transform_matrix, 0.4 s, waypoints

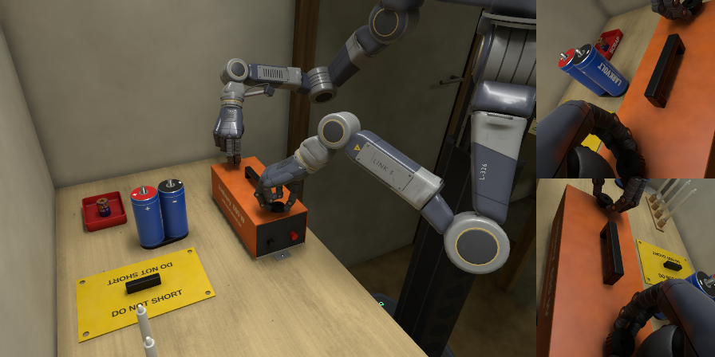R 498 -187 129, 0 0 -100, 22 98 0, 24, tips 15 27 124, 24 66 125, 6 67 125, -10 43 56, -22 42 51. L 420 58 129, 0 0 -100, -92 39 0, 24, tips 15 -28 124, 24 -67 125, 6 -67 125, -10 -43 56, -22 -42 51. Base. Camera 566 731 611, -15 -84 -51, -99 16 3
right matrix: -0.975 0.221 -0.004 0.498 0.221 0.975 0.000 -0.187 0.004 -0.001 -1.000 0.129; gripper: 0.024; thumb: 0.015 0.027 0.124; index: 0.024 0.066 0.125; middle: 0.006 0.067 0.125; ring: -0.010 0.043 0.056; little: -0.022 0.042 0.051
left matrix: -0.393 -0.920 0.002 0.420 -0.920 0.393 0.003 0.058 -0.004 0.000 -1.000 0.129; gripper: 0.024; thumb: 0.015 -0.028 0.124; index: 0.024 -0.067 0.125; middle: 0.006 -0.067 0.125; ring: -0.010 -0.043 0.056; little: -0.022 -0.042 0.051
base: 0.000 0.000 0.000

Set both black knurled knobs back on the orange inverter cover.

right matrix: -0.455 0.890 -0.009 0.498 0.890 0.455 -0.004 -0.186 0.000 -0.010 -1.000 0.128; gripper: 0.009; thumb: 0.018 0.042 0.120; index: 0.023 0.058 0.123; middle: 0.006 0.059 0.123; little: -0.021 0.041 0.051
left matrix: -0.958 -0.285 -0.001 0.420 -0.285 0.958 0.007 0.060 -0.001 0.007 -1.000 0.128; gripper: 0.009; thumb: 0.016 -0.043 0.120; index: 0.023 -0.059 0.123; middle: 0.006 -0.060 0.123
